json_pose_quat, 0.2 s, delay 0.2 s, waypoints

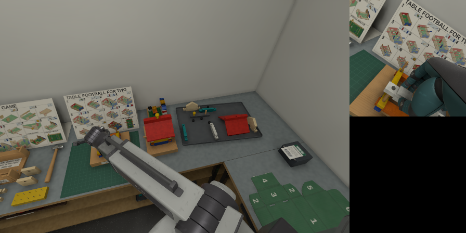R 680 164 164, 8 15 -99, 95 -32 3, 13, tips 15 33 122, 24 61 122, 6 61 123, -8 29 64, -17 31 56. Base. Head -36 46. Camera 19 125 912, 56 -40 -72, -58 -81 0
{"arm": {"position": [0.680, 0.164, 0.164], "rotation": [0.036, -0.808, -0.584, -0.076], "gripper": 0.013, "thumb": [0.015, 0.033, 0.122], "index": [0.024, 0.061, 0.122], "middle": [0.006, 0.061, 0.123], "ring": [-0.008, 0.029, 0.064], "little": [-0.017, 0.031, 0.056]}, "base": [0.000, 0.000, 0.000], "head": [-0.622, 0.808]}

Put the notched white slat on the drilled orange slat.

{"arm": {"position": [0.679, 0.164, 0.157], "gripper": 0.000, "thumb": [0.018, 0.054, 0.113], "index": [0.022, 0.051, 0.120], "middle": [0.005, 0.051, 0.118], "ring": [-0.008, 0.029, 0.063], "little": [-0.017, 0.031, 0.057]}, "head": [-0.620, 0.809]}
